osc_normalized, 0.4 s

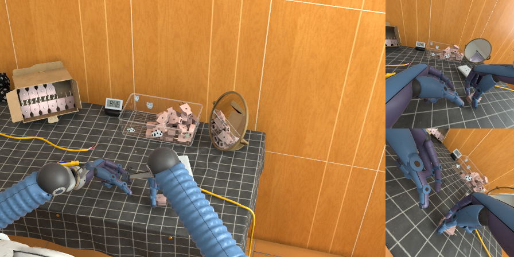R 692 -262 630, -7 4 -100, 97 25 -6, 11, tips 16 21 145, 15 58 142, 6 37 67, -9 36 58. L 680 -185 672, 16 -81 -57, -98 -21 4, 19, tips 16 -16 145, 15 -67 142, 6 -34 79, -9 -32 70. Camera -521 -616 1936, 76 15 -64, 22 -97 3

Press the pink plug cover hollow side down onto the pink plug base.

[-0.002, 0.002, -0.016, -0.009, -0.007, 0.001, 1.00, 0.001, -0.031, 0.002, -0.001, 0.026, 0.009, 0.000, 0.000, 0.000, 0.000, 0.000, 0.000, 0.000, 0.000, 0.000, 0.000, 0.000, 0.000, 0.66, 0.000, 0.000, 0.000, 0.000, 0.000, 0.000, 0.000, 0.000, 0.000, 0.000, 0.000, 0.000]
